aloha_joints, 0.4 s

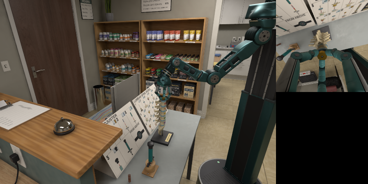R joints 24 37 83 11 -82 165, 588 -206 329, 0 1 -100, -99 13 0, 23, tips 0 -20 152, 17 10 152, -17 10 152. Torso joints 834. Base. Camera 1143 652 780, -37 -85 -37, -91 40 -3
[0.426, 0.654, 1.443, 0.200, -1.424, 2.883, 0.15, 0.000, -0.020, 0.152, 0.017, 0.010, 0.152, -0.017, 0.010, 0.152, 0.834, 0.000, 0.000, 0.000]

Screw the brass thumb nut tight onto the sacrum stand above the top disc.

[0.490, 0.729, 1.293, 0.553, -1.576, 2.308, 0.16, 0.000, -0.021, 0.151, 0.018, 0.011, 0.151, -0.017, 0.009, 0.151, 0.834, 0.000, 0.000, 0.000]
